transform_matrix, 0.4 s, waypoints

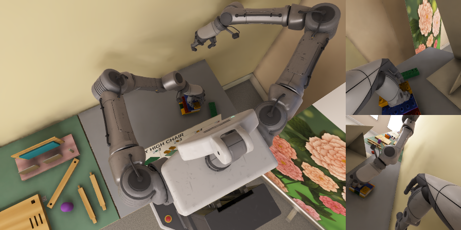R 573 -297 254, -2 2 -100, 24 97 2, 35, tips 14 15 125, 16 86 127, 7 47 80, -11 43 71. L 381 -187 77, -29 3 -96, 20 98 -3, 13, tips 15 -31 134, 16 -72 135, 7 -48 68, -12 -47 60. Base. Camera 16 186 1335, 28 -18 -94, -45 -89 4
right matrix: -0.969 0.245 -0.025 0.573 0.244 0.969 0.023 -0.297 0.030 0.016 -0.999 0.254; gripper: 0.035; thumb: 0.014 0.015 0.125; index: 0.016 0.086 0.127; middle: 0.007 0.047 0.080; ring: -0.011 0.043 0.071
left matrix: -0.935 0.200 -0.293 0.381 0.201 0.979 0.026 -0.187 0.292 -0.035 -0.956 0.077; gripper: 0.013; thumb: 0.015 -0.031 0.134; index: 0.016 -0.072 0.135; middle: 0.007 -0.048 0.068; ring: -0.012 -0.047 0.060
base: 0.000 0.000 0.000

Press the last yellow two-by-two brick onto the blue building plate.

right matrix: -0.969 0.245 -0.025 0.573 0.244 0.969 0.024 -0.298 0.030 0.017 -0.999 0.254; index: 0.016 0.085 0.127; middle: 0.006 0.047 0.080
left matrix: -0.935 0.200 -0.293 0.381 0.201 0.979 0.027 -0.187 0.292 -0.034 -0.956 0.070; gripper: 0.000; thumb: 0.018 -0.068 0.118; index: 0.023 -0.033 0.116; ring: -0.011 -0.047 0.060
